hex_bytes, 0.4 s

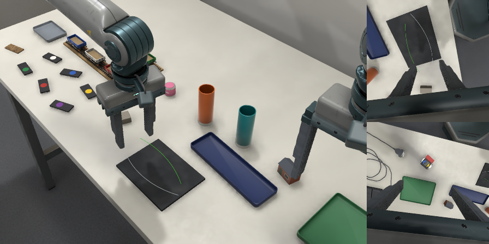R 227 492 355, 0 100 0, -72 0 69, 128. L -113 641 626, -6 99 9, -85 0 -53, 60. Camera 737, 0 69 72, 100 1 0

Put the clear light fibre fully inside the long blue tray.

8008028068008008000008B483C8937FF7EF7C7871
